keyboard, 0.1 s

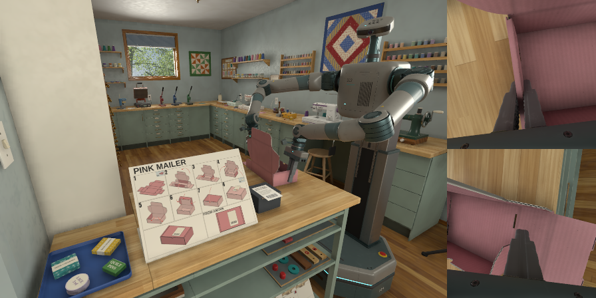R 198 493 1318, 8 88 -47, -37 47 80, 0. L 339 519 1089, -19 98 -8, -37 0 93, 8. Base. Camera 544, 0 30 95, 100 1 0

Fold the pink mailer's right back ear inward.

R> a14 r1 w7 l2 L> x8
